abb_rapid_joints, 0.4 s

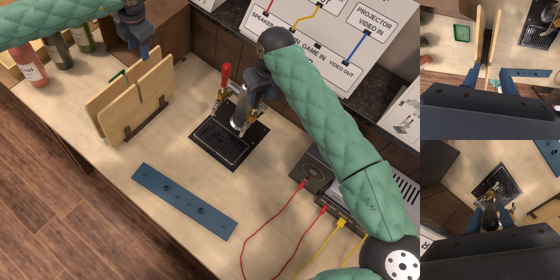R joints -54 136 62 89 115 -89 2, 838 -308 291, 0 0 -100, -60 80 0, 36. L joints 110 26 -89 81 -74 102 -151, 853 51 340, 0 0 -100, -47 -88 0, 44. Torso joints 572. Base. Camera 269 -274 1073, 45 7 -89, 27 -96 6
T_ROB_R: MoveAbsJ [-54.2,136.1,62.3,89.2,114.7,-89.0,2.4], vmax, fine, tool0;
T_ROB_R: g_MoveTo 36.4;
T_ROB_L: MoveAbsJ [109.9,25.5,-89.2,80.7,-74.1,101.7,-150.8], vmax, fine, tool0;
T_ROB_L: g_MoveTo 44.0;
Set_torso [572.4];
Set_base [0.0,0.0,0.0];

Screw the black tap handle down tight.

T_ROB_R: MoveAbsJ [-57.9,134.8,68.1,89.3,111.7,-91.8,-50.0], vmax, fine, tool0;
Set_base [0.0,-0.1,0.0];
